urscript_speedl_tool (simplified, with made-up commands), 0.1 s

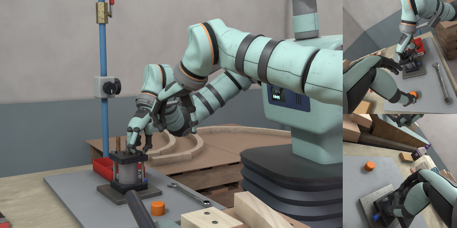R -74 235 889, 1 100 0, -54 0 -84, 8, tips 14 23 90, 15 50 91, 5 37 58. L 12 146 775, 13 97 22, 86 0 -51, 60, tips 12 -3 104, 20 -76 105, 5 -75 105. Base. Camera 346, 0 15 99, 100 0 0

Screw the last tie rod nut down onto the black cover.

right: speedl(in_tool([0.000, 0.000, 0.000, 0.00, 0.00, 0.00]), a=5)
right: rq_move(208)
right: set_thumb([0.000, 0.000, 0.000])
right: set_index([0.000, 0.000, 0.000])
right: set_middle([0.000, 0.000, 0.011])
left: speedl(in_tool([0.000, 0.000, 0.000, 0.00, 0.00, 0.00]), a=5)
left: rq_move(65)
left: set_thumb([0.000, 0.000, 0.000])
left: set_index([0.000, 0.000, 0.000])
left: set_middle([0.000, 0.000, 0.000])
set_base([0.000, 0.000, 0.00])
